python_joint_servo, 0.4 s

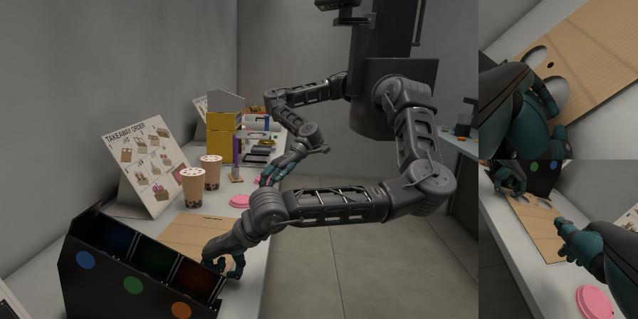R joints 79 3 -106 110 -160 71 -83, 381 199 838, 18 21 -96, 84 48 26, 0, tips 55 102 78, 21 102 125, 4 102 125, -13 103 122. L joints 14 58 -8 76 75 -56 -28, 553 550 765, 0 -1 -100, -96 27 0, 7, tips 18 -30 107, 18 -60 108, 6 -45 63, -10 -43 56. Torso joints 270. Camera 515 1174 1246, 0 -96 -30, -100 0 0
right.servo_j([1.377, 0.057, -1.845, 1.927, -2.794, 1.246, -1.456])
right.gripper.move(0.000)
right.move_thumb(0.055, 0.102, 0.078)
right.move_index(0.021, 0.102, 0.125)
right.move_middle(0.004, 0.102, 0.125)
right.move_ring(-0.013, 0.103, 0.122)
left.servo_j([0.241, 1.011, -0.144, 1.325, 1.310, -0.977, -0.494])
left.gripper.move(0.007)
left.move_thumb(0.018, -0.030, 0.107)
left.move_index(0.018, -0.060, 0.108)
left.move_middle(0.006, -0.045, 0.063)
left.move_ring(-0.010, -0.043, 0.056)
torso.move(0.270)

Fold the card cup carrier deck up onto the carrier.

right.servo_j([1.376, 0.056, -1.845, 1.925, -2.795, 1.245, -1.456])
right.move_middle(0.004, 0.103, 0.125)
right.move_ring(-0.013, 0.104, 0.122)
left.servo_j([0.385, 0.954, -0.191, 1.184, 1.415, -1.102, -0.814])
left.gripper.move(0.000)
left.move_thumb(0.018, -0.035, 0.104)
left.move_index(0.020, -0.049, 0.102)
left.move_middle(0.007, -0.045, 0.063)
left.move_ring(-0.010, -0.042, 0.056)
